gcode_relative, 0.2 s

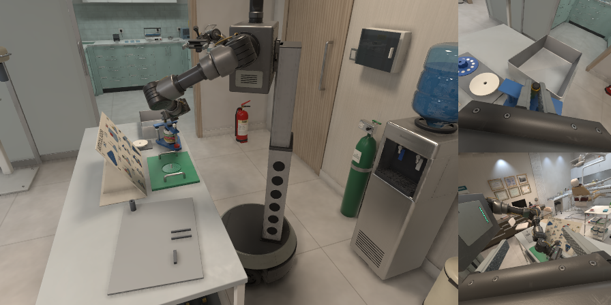R 433 -243 514, -2 100 -7, 100 2 -2, 110. L 565 -41 151, 73 -44 -53, -52 -85 0, 15. Base. Camera -125 1345 749, 19 -85 -48, -98 -22 0

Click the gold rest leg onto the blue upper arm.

T2 G91 G1 X0.4 Y0.2 Z-4.8 A0.0 B0.0 C0.0 S0.0
